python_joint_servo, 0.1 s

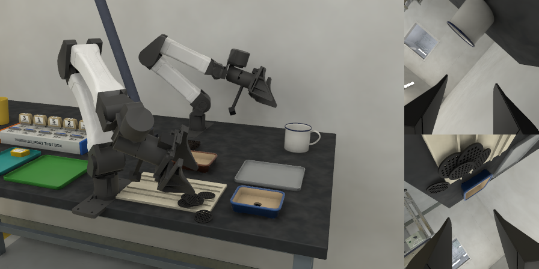R joints -34 -38 156 17 37 -12, 299 -301 89, 79 44 -43, -25 87 42, 69. L joints -21 -49 164 -10 61 23, 343 305 134, 96 -15 -23, 2 87 -49, 75. Camera 640 -1077 487, -36 88 -32, 93 38 1
right.servo_j([-0.588, -0.655, 2.725, 0.300, 0.637, -0.201])
right.gripper.move(0.069)
left.servo_j([-0.372, -0.847, 2.859, -0.177, 1.061, 0.399])
left.gripper.move(0.075)

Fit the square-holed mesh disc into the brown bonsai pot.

right.servo_j([-0.589, -0.531, 2.648, 0.377, 0.585, -0.414])
right.gripper.move(0.066)
